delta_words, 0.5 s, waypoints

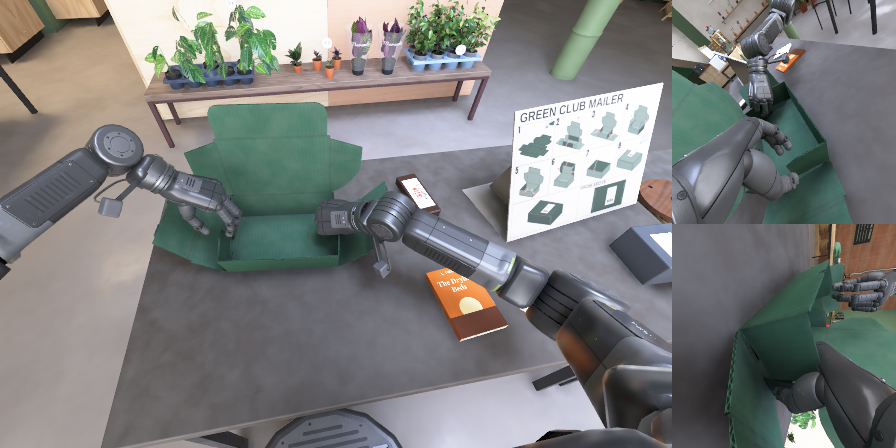R -2 567 473, -1 72 69, -100 5 -7, 0, tips 15 37 124, 22 49 125, 8 49 125, -10 43 55, -22 42 51. L -243 495 395, 4 100 1, -100 4 -6, 34, tips 15 -21 124, 25 -70 125, 7 -71 125, -9 -40 61, -21 -40 55. Base. Head -10 48. Camera 595, 1 77 64, 100 -1 0

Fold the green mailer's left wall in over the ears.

R right 2 down 8 tipright 1t508531485i496483491m497492496r500500500l501500500 L left 80 up 53 near 5 tipaway 12 tipleft 3 open 23t500511500i499487500m499488500r500500503l501500505 B500500500
